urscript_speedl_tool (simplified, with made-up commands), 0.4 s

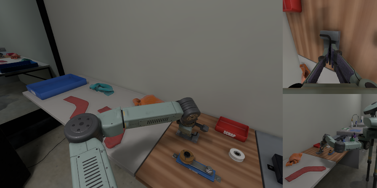R 241 483 497, 27 87 42, -49 50 -72, 5. Base. Camera 523, 0 46 89, 100 0 0

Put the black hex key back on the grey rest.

speedl(in_tool([0.000, 0.009, 0.017, 0.00, 0.00, 0.00]), a=5)
rq_move(212)
set_base([0.000, 0.000, 0.000])
